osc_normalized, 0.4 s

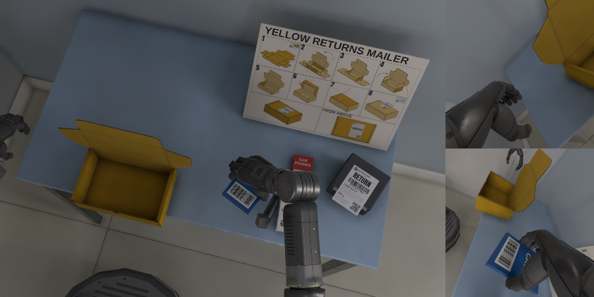R 499 -330 896, -1 -1 -100, 40 92 -1, 79, tips 16 2 125, 21 96 125, 4 96 125, -13 97 122, -28 93 108. L 469 283 897, 7 1 -100, -98 19 -7, 57, tips 15 -11 124, 21 -83 125, 4 -83 125, -12 -83 121, -27 -85 109. Base. Camera 189 -330 2082, 31 7 -95, 24 -97 1

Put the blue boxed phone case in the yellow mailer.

[-0.276, 0.177, 0.031, -0.004, 0.004, -0.462, -0.34, -0.009, 0.000, 0.001, 0.000, 0.000, 0.000, 0.000, 0.000, 0.000, 0.000, -0.006, -0.001, 0.000, 0.000, 0.000, 0.000, 0.000, 0.000, 0.000, 0.000, 0.000, -0.20, 0.000, 0.000, 0.000, 0.000, 0.000, 0.000, 0.000, 0.000, 0.000, 0.000, 0.000, 0.000, 0.000, 0.000, 0.000, 0.000, 0.000, 0.000]
